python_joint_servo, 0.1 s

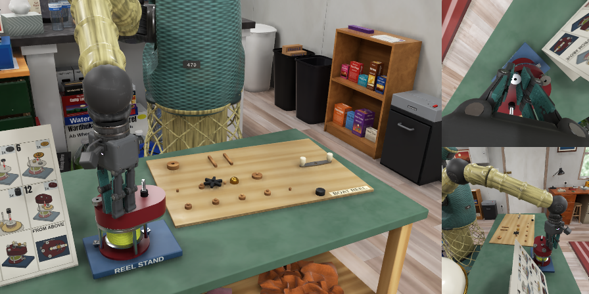R joints 116 3 23 53 -23 -67 59, 994 -120 155, 1 1 -100, -67 -74 -1, 16. Torso joints 551. Camera 1755 49 631, -91 3 -42, 3 100 2
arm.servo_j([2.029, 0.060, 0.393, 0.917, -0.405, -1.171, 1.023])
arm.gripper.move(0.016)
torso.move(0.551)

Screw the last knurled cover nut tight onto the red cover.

arm.servo_j([2.040, 0.023, 0.312, 0.913, -0.319, -1.165, 1.474])
arm.gripper.move(0.008)
